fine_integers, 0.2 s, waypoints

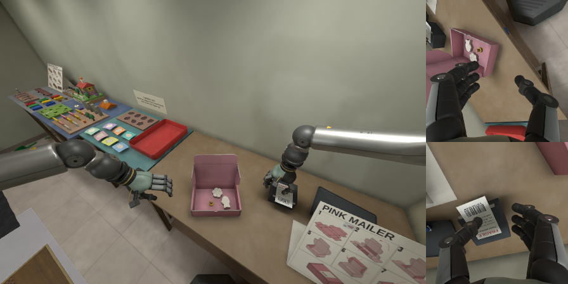R 501 -301 130, 0 1 -100, 67 75 1, 53, tips 0 -36 145, 23 35 147, 0 35 147, -23 35 147. L 432 209 197, 9 -49 -87, -18 85 -50, 65, tips 0 42 145, 23 -40 146, 0 -40 146, -23 -41 146. Base. Head 0 41. Camera 139 0 735, 75 0 -66, 0 -100 0
50059,-30090,12951,-11172,-29334,-117,5334,0,-3639,14512,2303,3489,14693,0,3465,14664,-2303,3494,14685,43239,20886,19677,-3133,29777,-7964,6490,0,4238,14489,2303,-4009,14596,0,-4022,14626,-2303,-4063,14648,0,0,0,-1,7220

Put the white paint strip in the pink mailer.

50973,-35598,13167,-14557,-27845,15,5406,0,-3684,14517,2303,3523,14697,0,3498,14669,-2303,3528,14689,43220,20901,19660,-3133,29776,-7972,6514,0,4213,14477,2303,-4042,14598,0,-4056,14628,-2303,-4063,14648,7,-58,6,-2,7238
